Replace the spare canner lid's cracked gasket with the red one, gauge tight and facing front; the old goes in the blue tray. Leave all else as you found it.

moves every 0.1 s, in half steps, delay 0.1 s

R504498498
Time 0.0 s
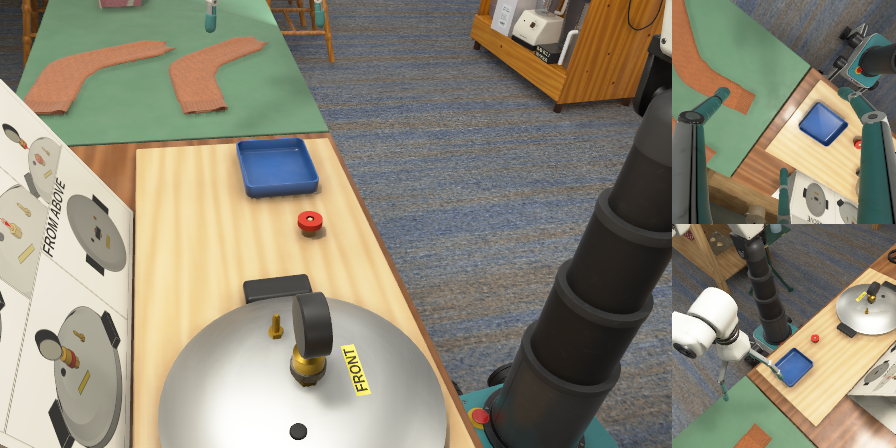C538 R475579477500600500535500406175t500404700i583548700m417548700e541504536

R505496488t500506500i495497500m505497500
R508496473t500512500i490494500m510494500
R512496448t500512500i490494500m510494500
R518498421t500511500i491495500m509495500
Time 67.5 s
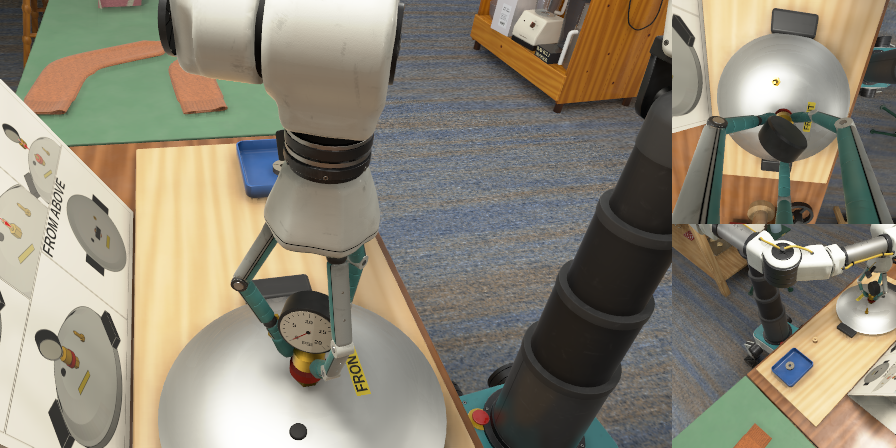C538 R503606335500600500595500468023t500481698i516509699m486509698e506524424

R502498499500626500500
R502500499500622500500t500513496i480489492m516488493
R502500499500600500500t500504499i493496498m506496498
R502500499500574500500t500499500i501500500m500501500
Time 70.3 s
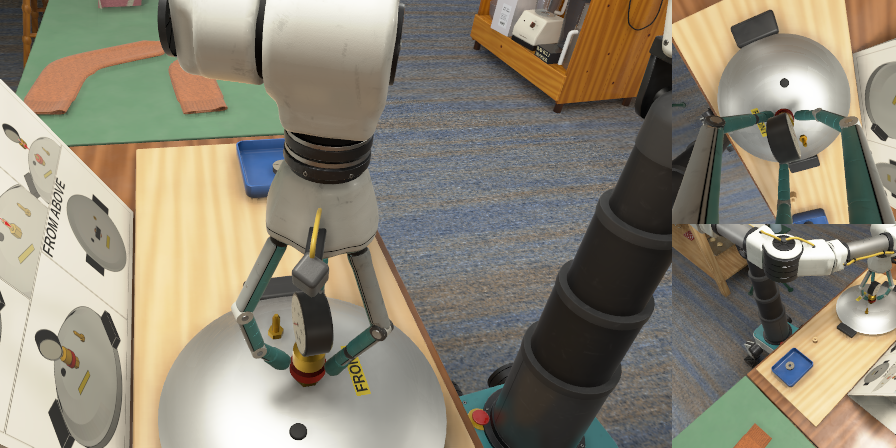C538 R502606336500600500407500537037t500475699i522512699m478513700e505518423

R502498499500362500500
R503498501500362500500
R503498501500362500500
R504498498500366500500t500503500i498499500m503499500
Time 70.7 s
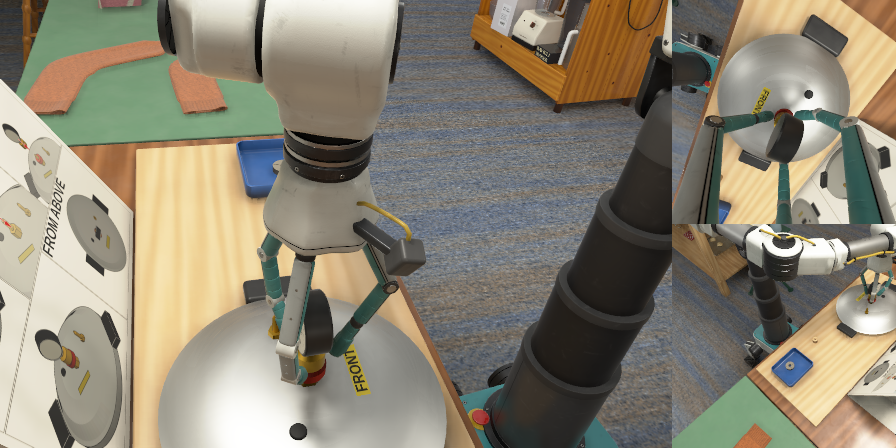C538 R502606336500600500410500457037t500475699i522512699m478513700e504517423

R504498498500390500500t500505500i496498500m504498500
R504498498500420500500t500505500m504497500
R502498499500454500500t500505500i496498500m504497500
Rt500501500i496498500m504497500
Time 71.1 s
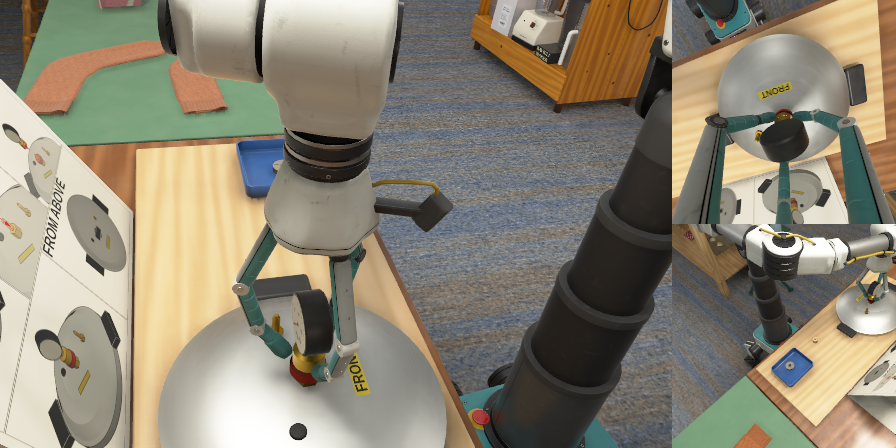C538 R502606336500600500452500412028t500480700i518510699m482510700e504516423

R502498499m501500500
Rt500505499i496497499m506497498
Rt500514496i486492495m515492494
R502498499501504502500t500517494i482489493m519489492
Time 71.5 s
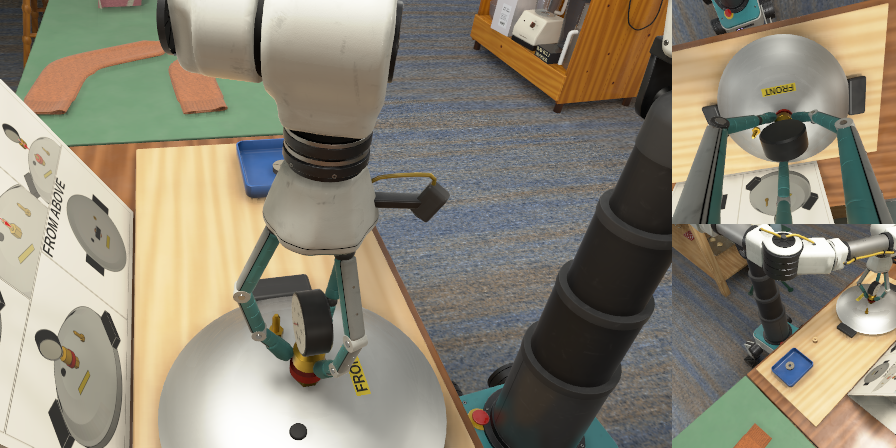C538 R502606336500600500456500410025t500481700i516510699m483509699e504516423

R502498499501524502500
R502498499500550500500t500515495m518489493
R502498499500584500500m517488493
R502498499500610500500i482491493
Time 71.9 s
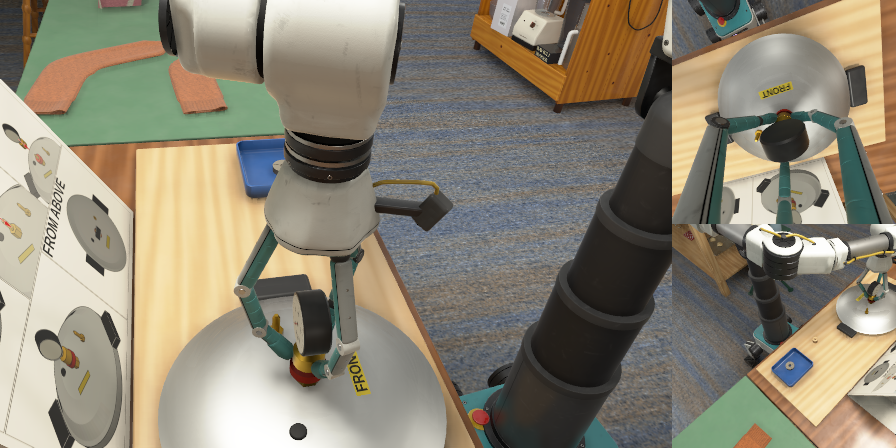C538 R502606336500600500435500424024t500482699i517508699m485510699e504517423

R504498498500626500500i481492493m516487494
R504498498500632500500
R502496499500634500500m515486493
R502498499500634500500
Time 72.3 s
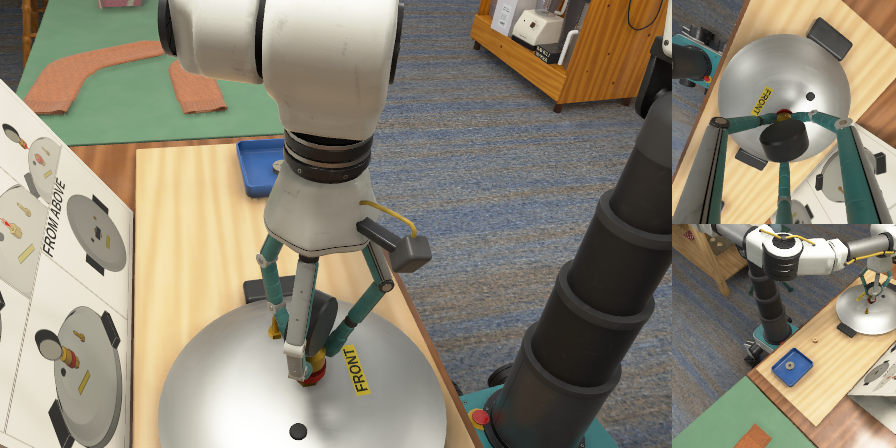C538 R502606336500600500401500490024t500482699i516509699m484510699e504517423

R502498499500634500500
R503498501500634500500
R503498501500634500500
R503498501501634502500
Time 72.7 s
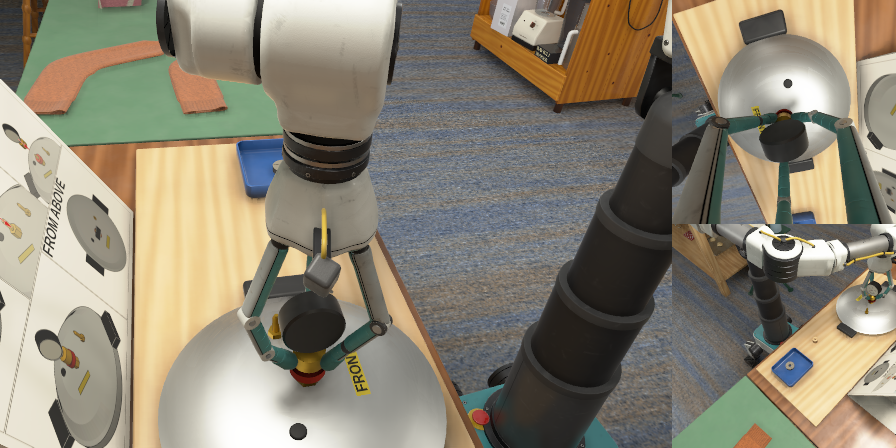C538 R502606336500600500423500564024t500482699i516509699m484509699e504518424

R503496501501634502500
R503496501500636500500t500516495i481491493m517486493
R502498499500636500500t500518494i478489491m520484491
R503498501500634500500t500519494i477488491m521484491
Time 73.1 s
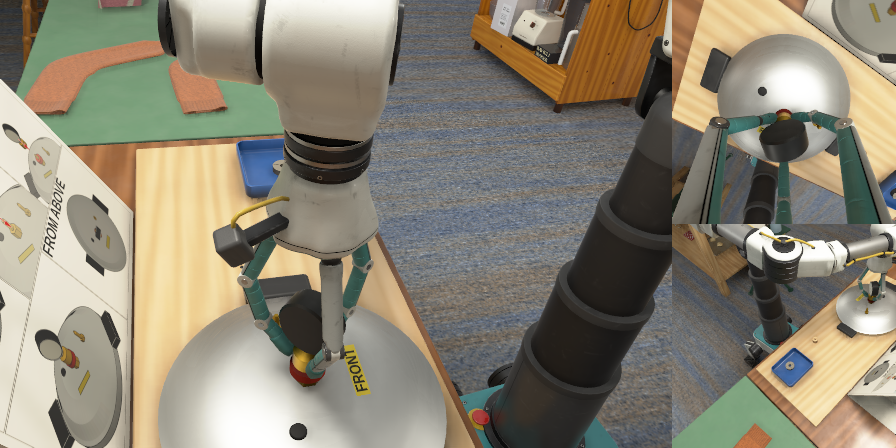C538 R502606336500600500494500600023t500482699i515509699m484509699e505520424

R504498500500634500500
R504496500500634500500
R504496498500634500500
R504498498500634500500
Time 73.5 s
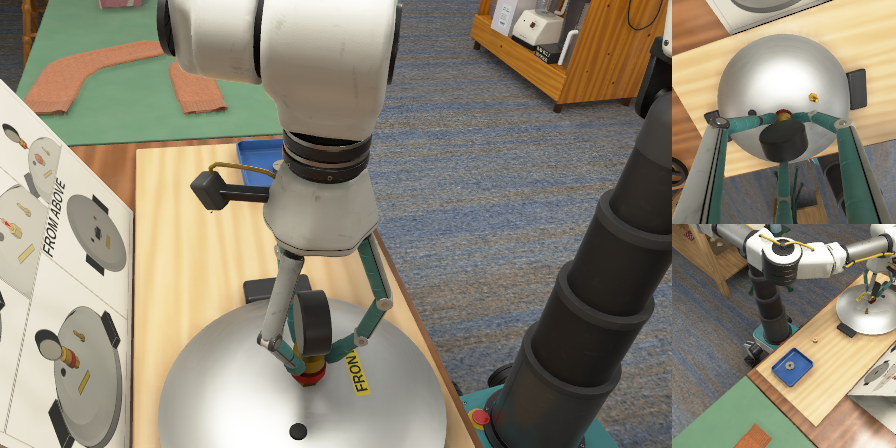C538 R502606336500600500567500574023t500482699i515509699m484509699e505521424

R504498498500634500500t500516495i482491493m517485493
R504496498500636500500t500515495i483491493m516486493
R504496498500636500500
R504498498500634500500
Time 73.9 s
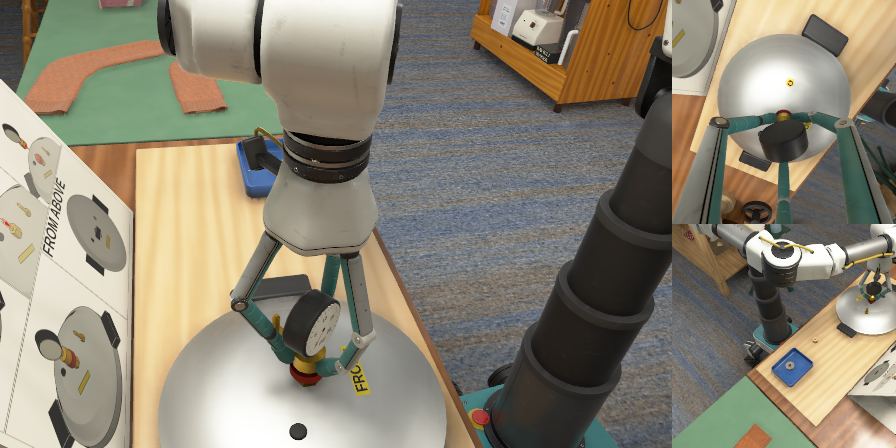C538 R502606336500600500600500503024t500482699i515509699m483509699e505523424

R504498498500634500500
R502498499500634500500
R502498499500634500500
R502498499500630500500t500511497i487493495m512489495
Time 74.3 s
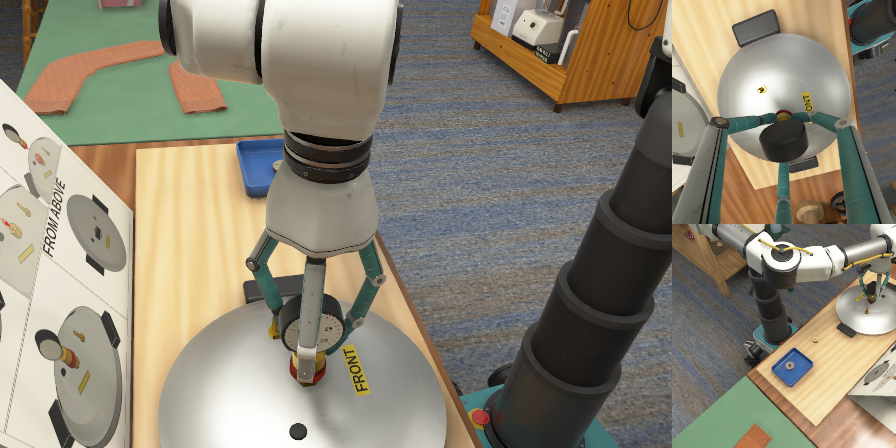C538 R502607336500600500572500430024t500482699i515509699m483509699e505524425

R502496499500608500500t500504499i495498499m504496499
R502496499500578500500t500499500i500501500m499500500
Rt500499500i501501500m499501500
R504498498500506500500t500498500m498501500
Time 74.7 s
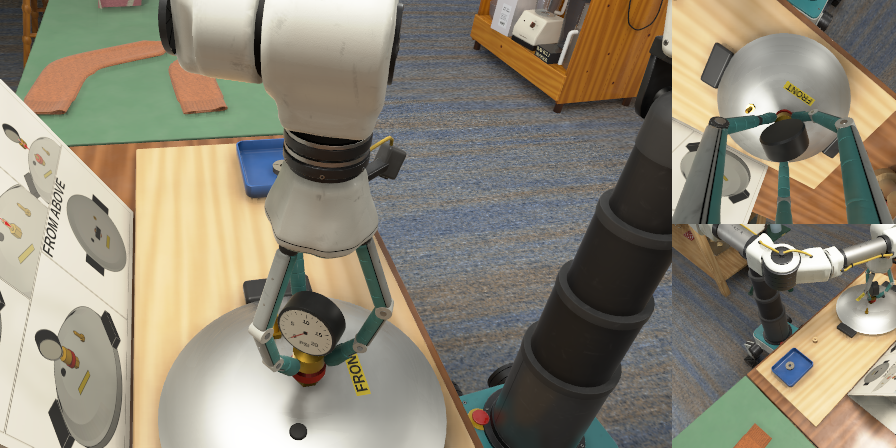C538 R502606336500600500527500404028t500480699i518510699m482510700e506526425

R504498498500454500500t500498500i501501500m498501500
R504498498501408502500t500496500i502502500m497502500
R503498501501376502500
R504500500501364502500i502501500
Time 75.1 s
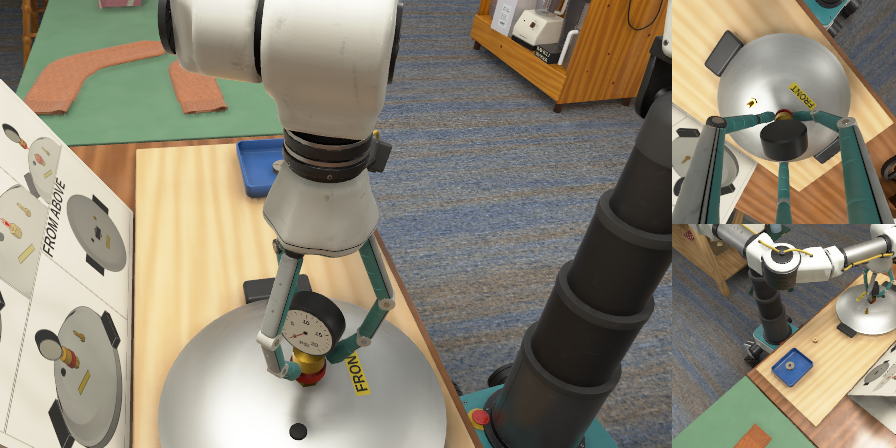C538 R502606336500600500564500423034t500476699i520512699m479512700e506524424

R502498499502362499500t500499500
R502498499502362499500
R502498499500362500500i501501500
R504498498500362500500
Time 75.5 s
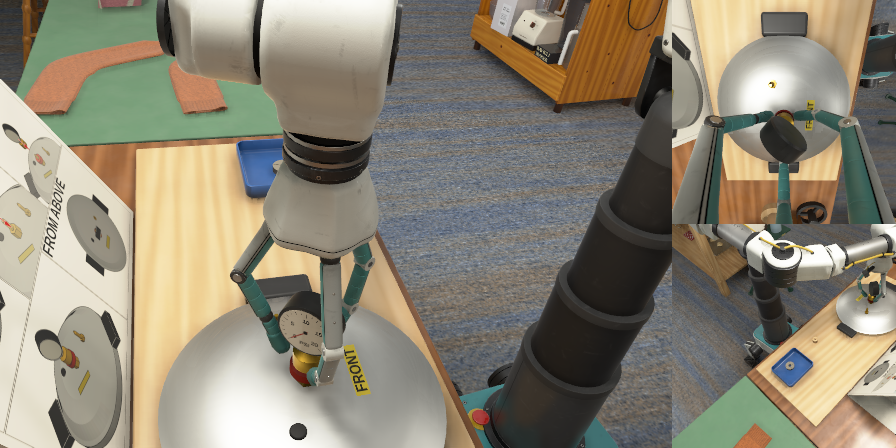C538 R502606336500600500600500495036t500475699i521512699m479512700e505523424

R504498500500362500500
R504498498500362500500
R502498499500360500500
R502498499500360500500
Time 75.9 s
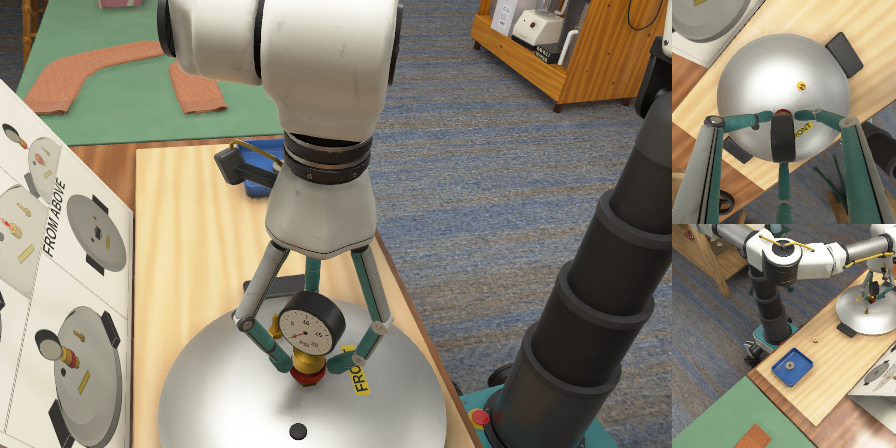C538 R502606336500600500571500570037t500475699i522513699m479512700e505521424

R502498499500362500500
R504498498500362500500
R504498498500362500500
R503498501500362500500
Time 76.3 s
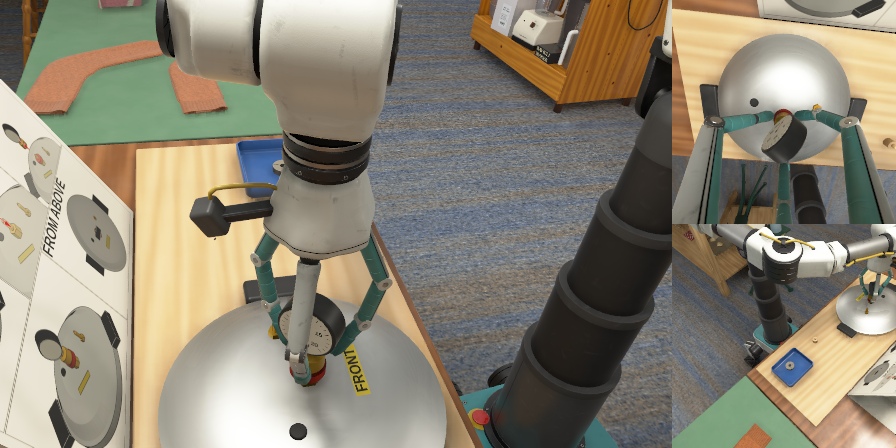C538 R502606336500600500496500600037t500475699i522513699m479512700e505519423

R503498501500362500500
R502498499500362500500
R504498498500360500500
R504498498500360500500
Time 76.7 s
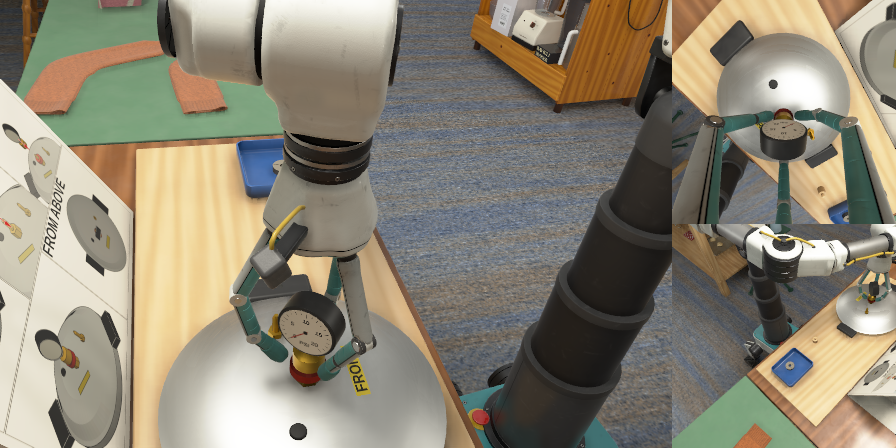C538 R502606336500600500424500565037t500475699i522513699m479512700e505518423

R504498498500362500500
R502498499500362500500
R502498499500362500500
R502498499500362500500
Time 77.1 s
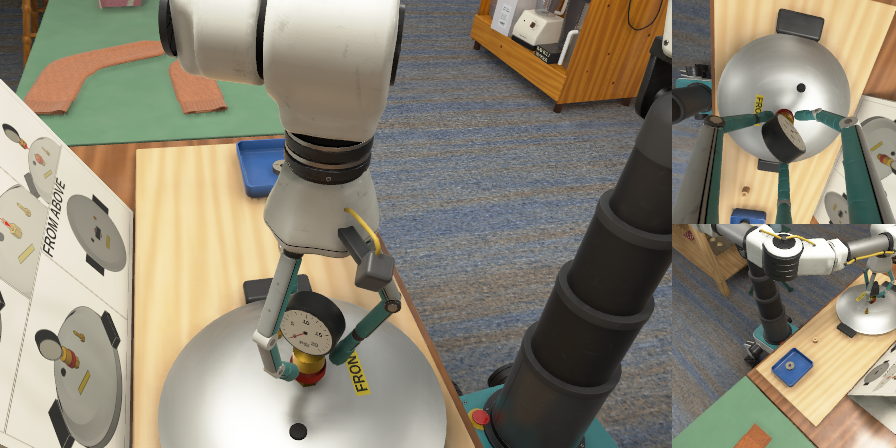C538 R502606336500600500401500487037t500475699i522513699m479512700e504517423

R503498501500362500500
R504498500500366500500t500503500i498498500m503499500
R504498498500390500500t500505500i496497500m505497500
R504498498500420500500t500505500
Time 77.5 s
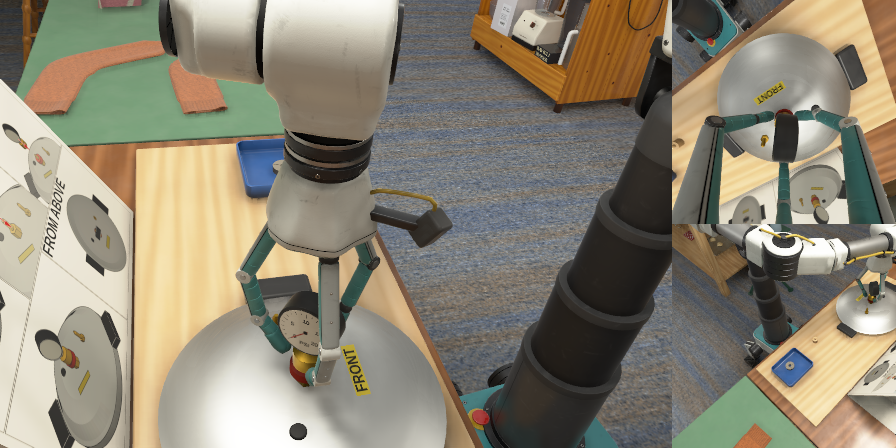C538 R502606336500600500439500421031t500478699i520511699m481511700e504516423

R502498499500454500500t500505500i496498500m505497500
Rt500501500i496498500m501500500
Rt500501499i499499499m502499499
Rt500509497i490494496m512494496
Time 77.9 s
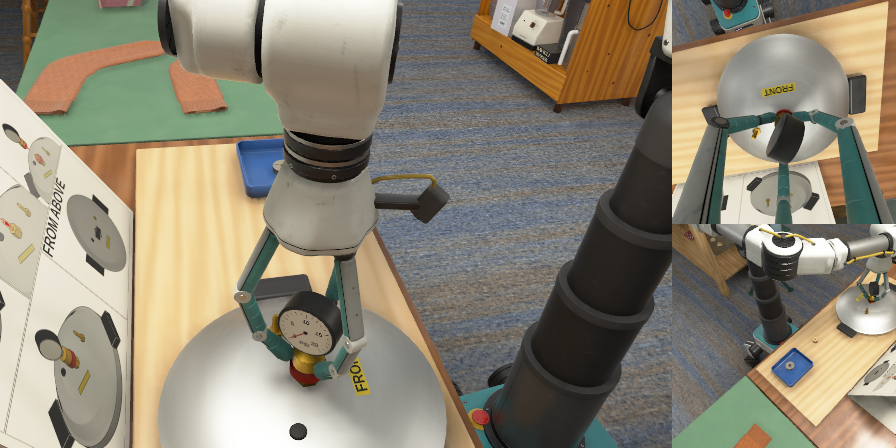C538 R502606336500600499456500410026t500481699i517510699m483509700e504516423

Rt500515495i482489493m520490492
R504498498501504502500t500515495i481489493
R504498498501524502500m519490493
R504496498500550500500t500513496
R504496498500584500500
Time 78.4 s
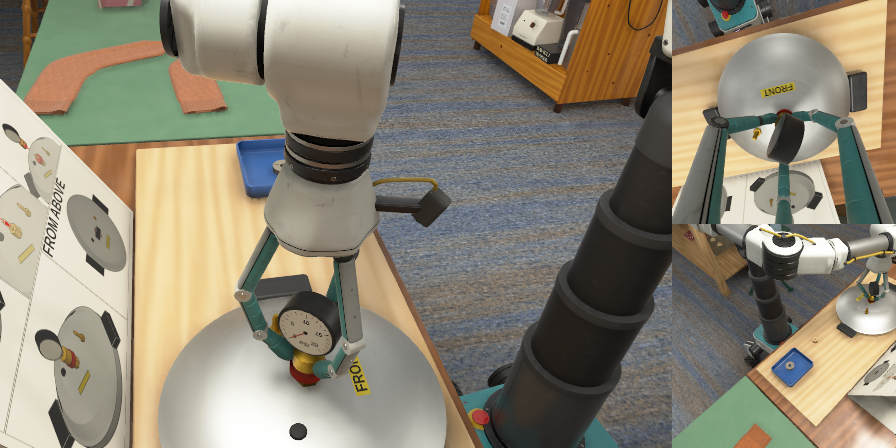C538 R502607336499600500445500416024t500482699i517509699m485509699e504516423

R504498498500610500500i481491493
R504498498500626500500
R504498498500632500500
R504498498500634500500
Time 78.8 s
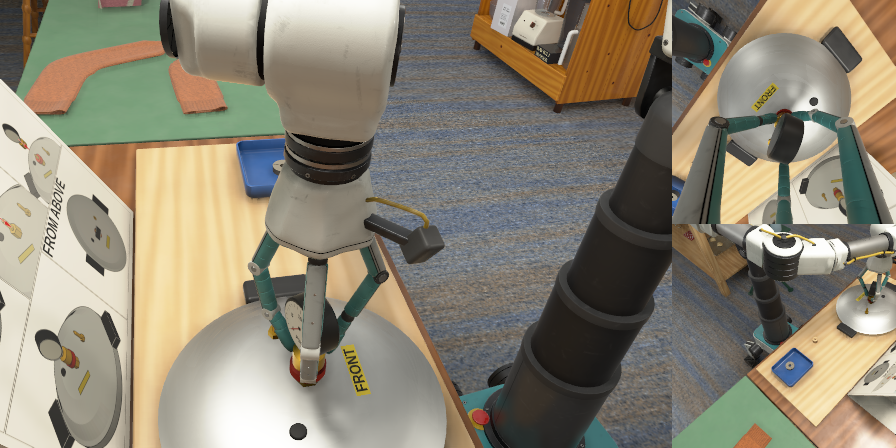C538 R502607336500600500404500471024t500482699i517509699m485509699e504517423

R504498498500634500500
R504498498500634500500i480492493m517489493
R502498499500634500500
R502498499500634500500
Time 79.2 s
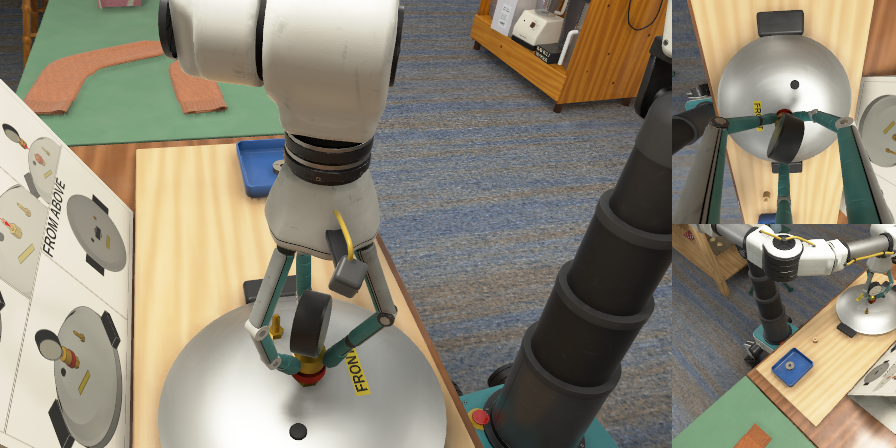C538 R502607336500600500412500548024t500483699i517509699m484509699e505518423

R502498499500634500500
R502496499500634500500
R502496499501634502500
R502498499501634502500
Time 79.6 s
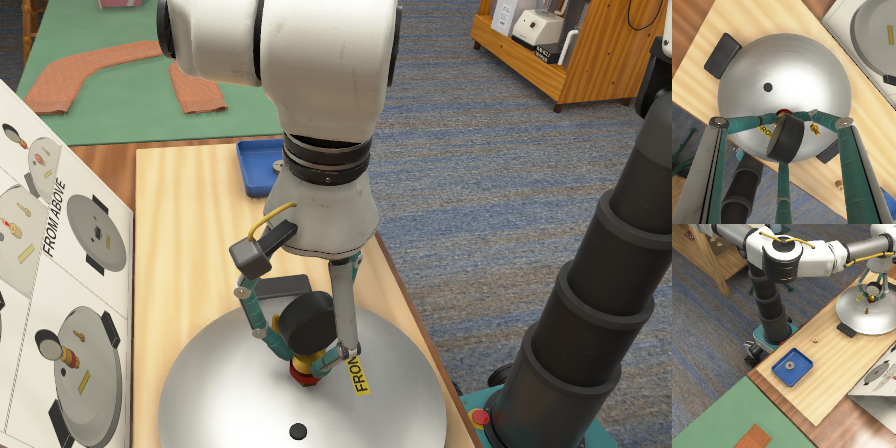C538 R502607336500600500474500596024t500482699i517509699m484508699e505519423

R502498499501634502500
R502498499500634500500
R502498499500634500500
R502498499500634500500
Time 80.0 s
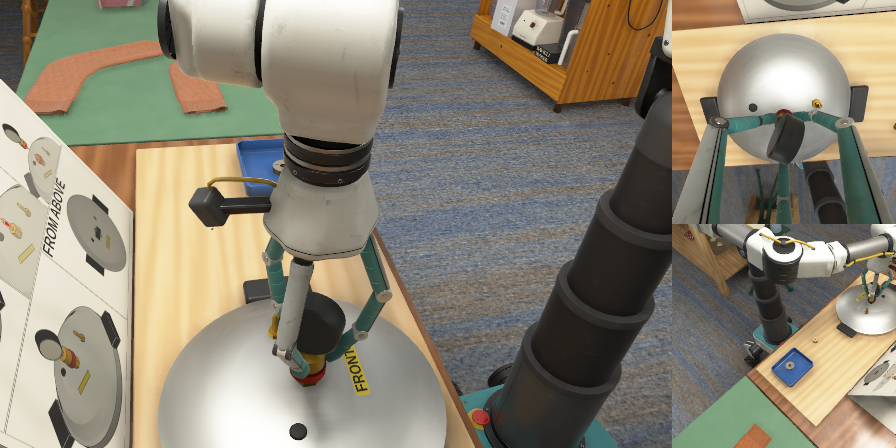C538 R502607335500600500551500586024t500483699i517509699m484508699e505520423

R502498499500634500500
R503498501500634500500
R503498501501636502500
R504498500501636502500
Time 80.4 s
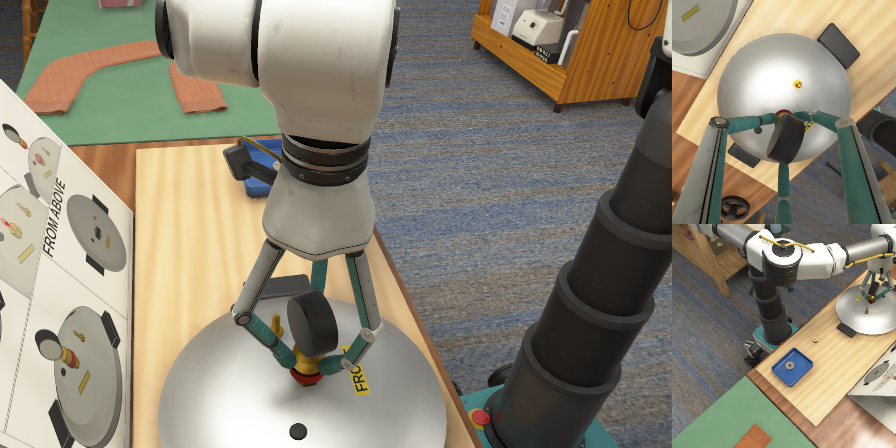C538 R502607336500600500597500523024t500483699i517509699m484508699e505522424

R504498498500634500500
R504498498500634500500
R503498501500634500500
R504496500500634500500
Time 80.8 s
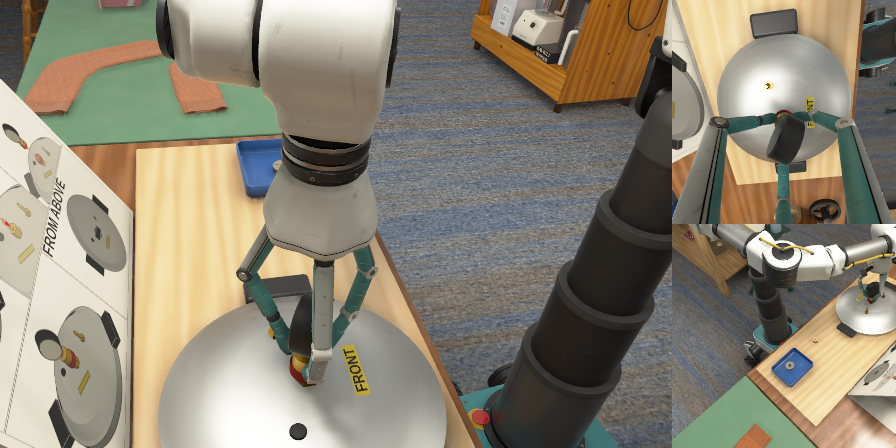C538 R502607336500600500584500446024t500483699i517509699m484508699e505524424

R504496498500630500500t500510497i485494495m514492495
R504498498500608500500t500503499i495498498m505497498
R504498498500578500500t500499500i501500500m499500500
Rt500499500i501501500m499500500
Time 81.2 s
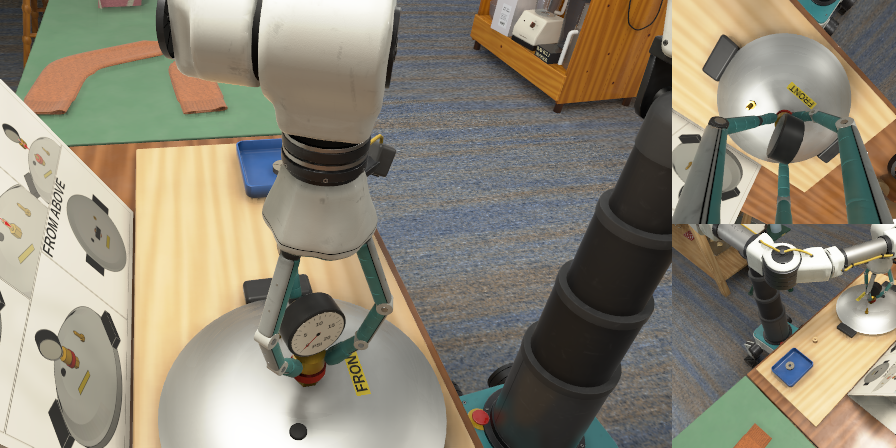C538 R502607336500600500532500405026t500481699i518509699m483509699e506525424

R504498498500506500500t500499500i501501500m498501500
R503498501501456502500t500498500i501502500m498501500
R503498501501412502500t500497500i502502500m497502500
R502498499500384500500
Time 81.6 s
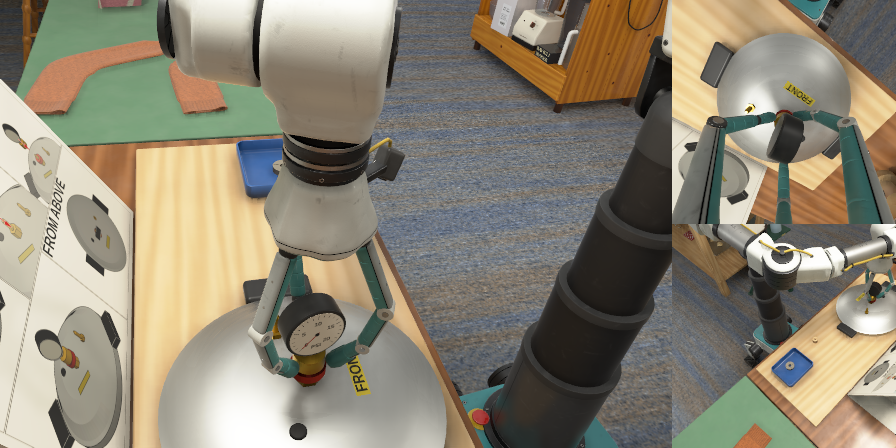C538 R502607336500600500547500412032t500478699i520511699m481510699e506525424

R502498499500374500500t500498500m498502500
R502498499500372500500
R504498498500372500500t500499500i501500500m499501500
R504496498500372500500
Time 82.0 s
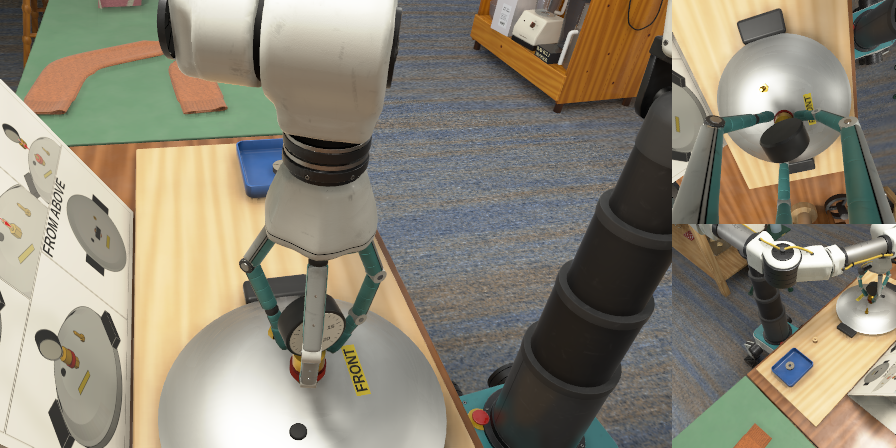C538 R502607336500600500595500468036t500476699i521512699m479512699e505523424

R502498499500370500500
R502498499500370500500
R502498499500370500500i500501500
R504498498500370500500
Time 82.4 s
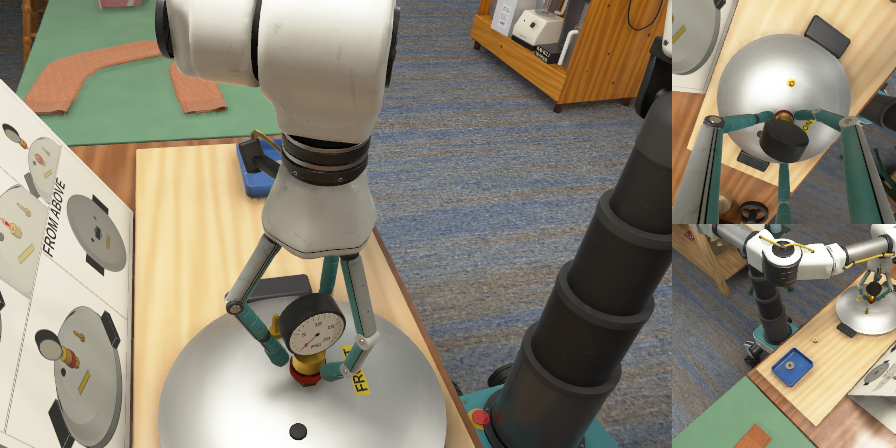C538 R502607336500600500590500544036t500476699i522512699m478512700e505521424

R504498498501370502500
R504498500500372500500
R504498500500372500500
R503498501500372500500
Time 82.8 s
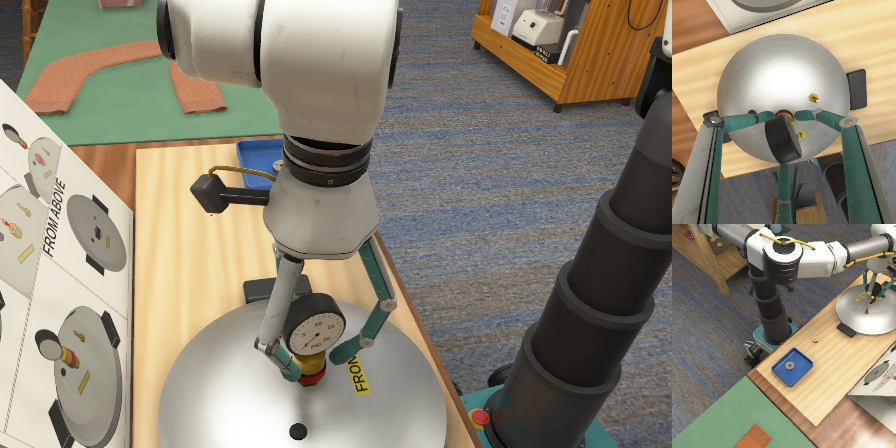C538 R502607336500600500534500594037t500476699i521513699m478512700e505520423

R502498499498370501500
R502498499500370500500
R502498499500370500500
R502498499500370500500
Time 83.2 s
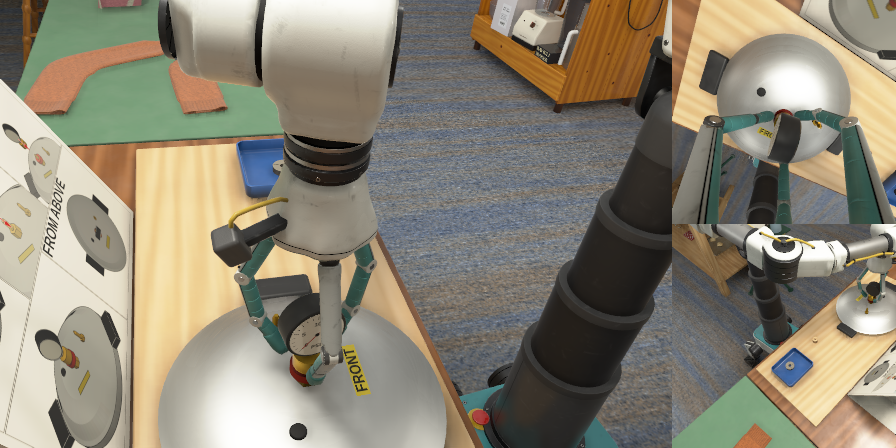C538 R502607336500600500458500591037t500476699i521513699m478512700e505519423

R504498498500370500500
R504498498500372500500
R504498498500372500500
R502498499500372500500
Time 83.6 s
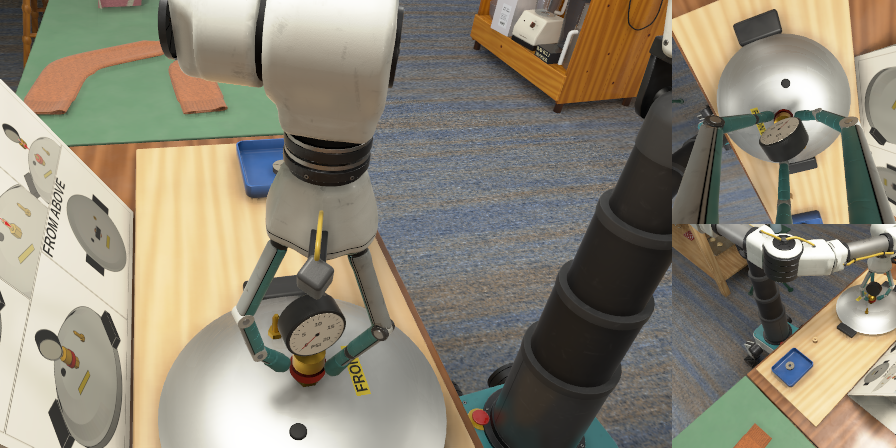C538 R502607336500600500407500536037t500476699i521513699m478512700e505518423

R502498499500370500500
R503498501500370500500
R504498500500374500500t500501500i498499500m502499500
R504498498500396500500t500504500i496498500m504497500
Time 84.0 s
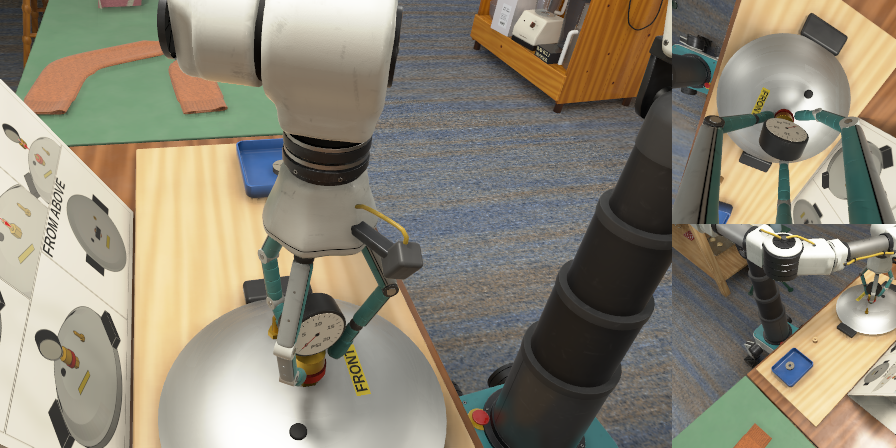C538 R502607336500600500408500460036t500476699i521513699m479512699e504517423

R502498499500424500500i496498500
R502498499500456500500t500503500i496497500m504498500
Rt500503500i497497500m504498500
Rt500504500i501500500m505498500
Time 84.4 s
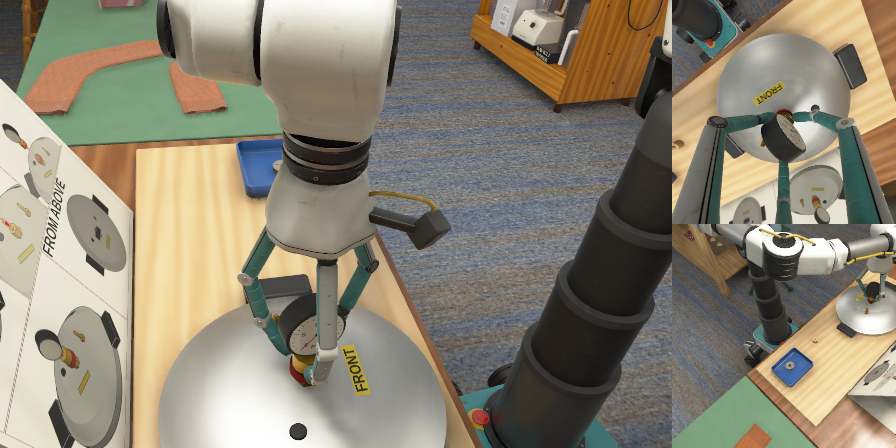C538 R502607336500600500427500431027t500480699i517510700m483509700e504517423

Rt500506498i491495497m509495497
Rt500513495i481489492m518490492
R504498498501504502500m519490492
R504498498501524502500i482490493m518491493
R504496498500548500500i481490493
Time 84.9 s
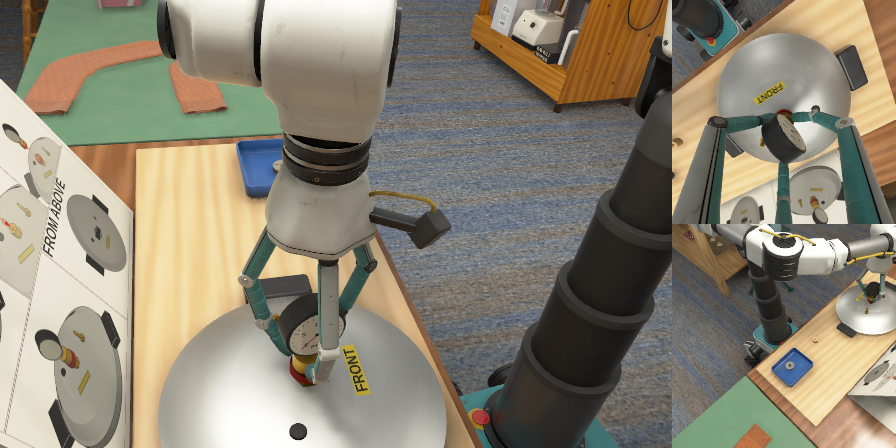C538 R502607336500600500425500434024t500482698i517509699m485509699e504517423

R504498498500582500500t500512496m518490493
R504498498500606500500t500513496i480491493m519489492
R504498498500622500500i479491493
R504498498500626500500t500514496i478491492m519488492
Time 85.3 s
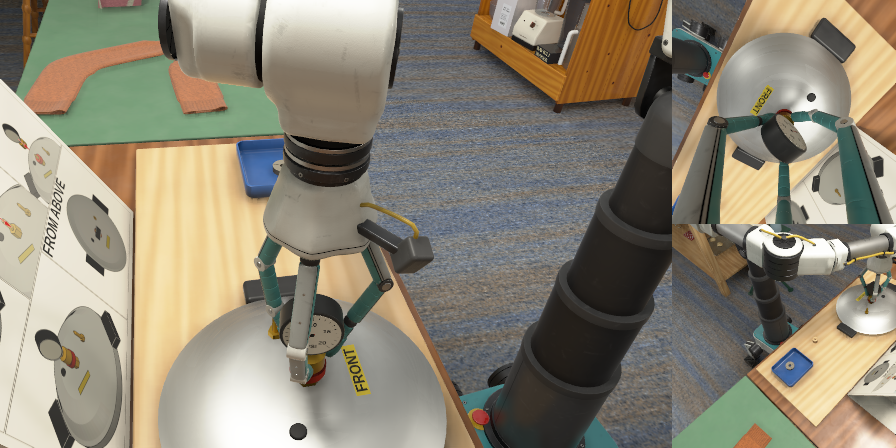C538 R502607336500600500401500484024t500482698i517509699m485509699e504517423

R502498499500628500500m520488492
R502498499500628500500i478490492
R502498499500628500500t500515495i477490491m522488491
R502498499500630500500
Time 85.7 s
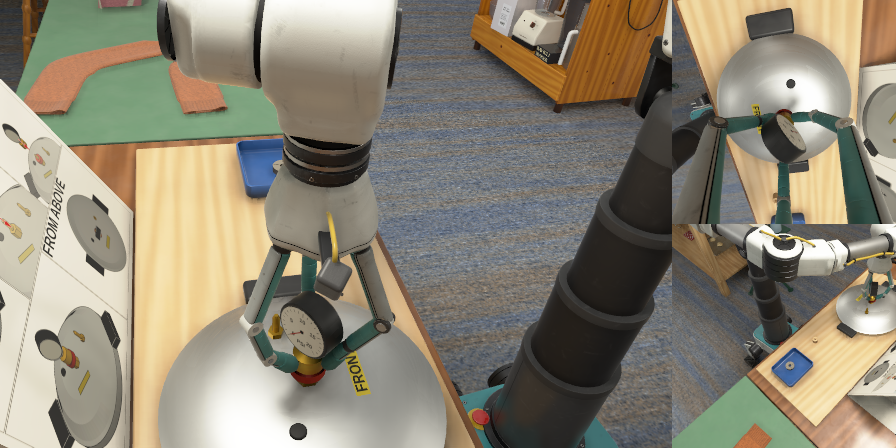C538 R502607336500600500418500557023t500482698i516509699m484508699e505518423

R502496499500630500500i476489491m523487490
R502496499501630502500t500516495
R504498498501628502500i475489491m524487490
R504498498500628500500i475489490
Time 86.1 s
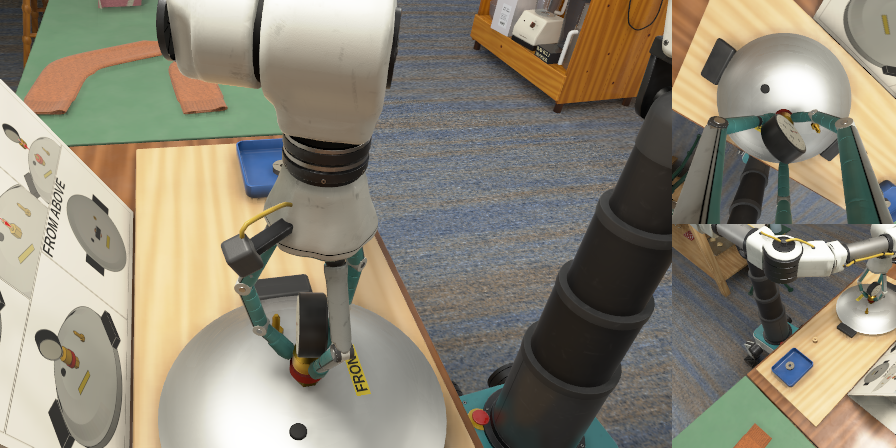C538 R502607336500600500481500598023t500482698i516509699m484508699e505519423

R504498500498628501500t500517494i474489490m525486489
R503498501500628500500i473488489
R503498501500628500500
R504498498500630500500
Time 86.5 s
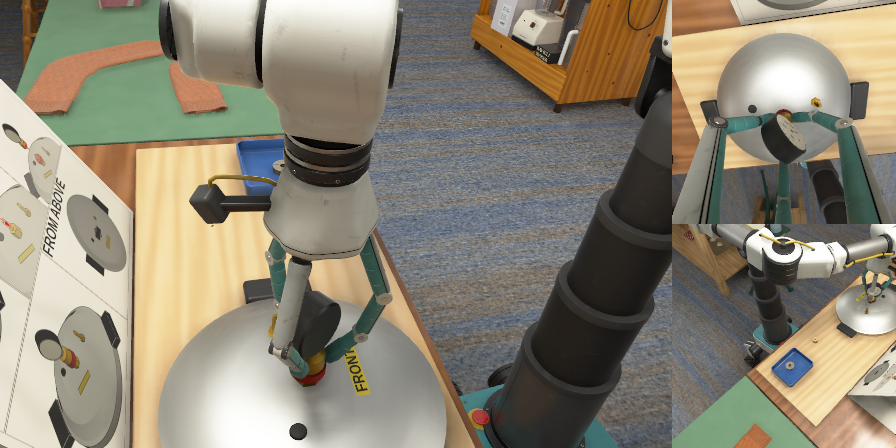C538 R502607336500600500554500584023t500482698i516509699m484508699e505521424

R504496498500630500500
R504496498500628500500
R504498498500628500500
R504498500501626502500
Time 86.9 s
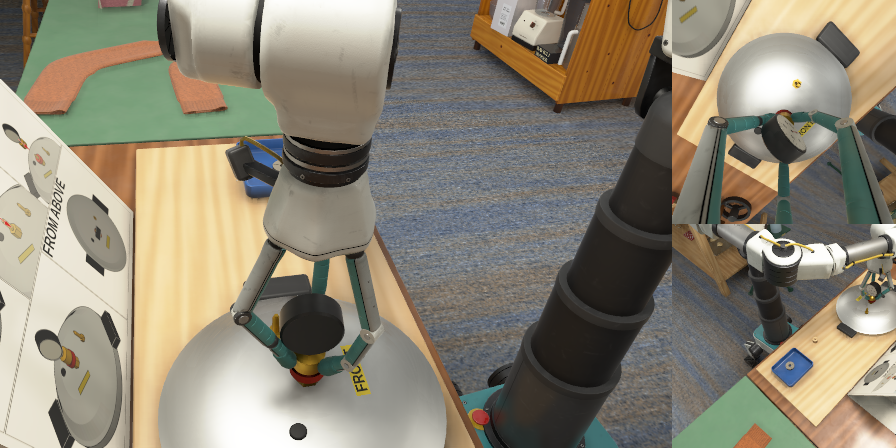C538 R502607336500600500597500523023t500482698i516509699m484508699e505522424

R504498500500618500500
R504498498500604500500
R502496499500590500500i473489490m526486489
R504496498500578500500
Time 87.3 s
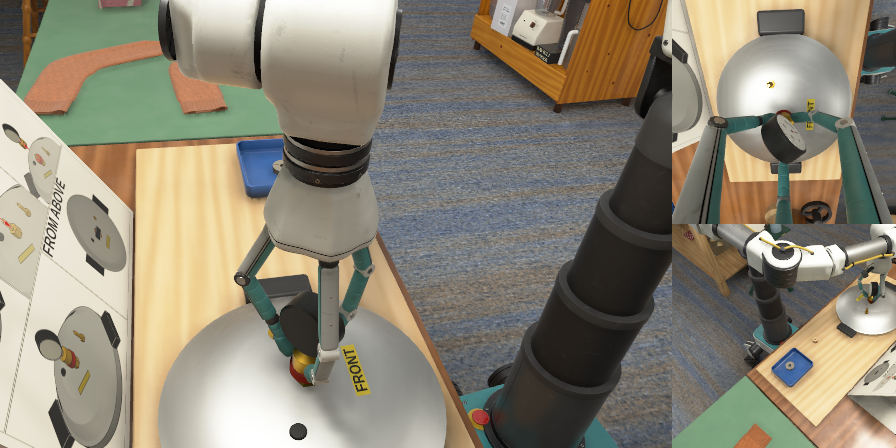C538 R502607336500600500591500459023t500482698i516509699m484508699e505523424

R504496498500568500500
R504496500500558500500
R504496500500550500500
R504498498500544500500
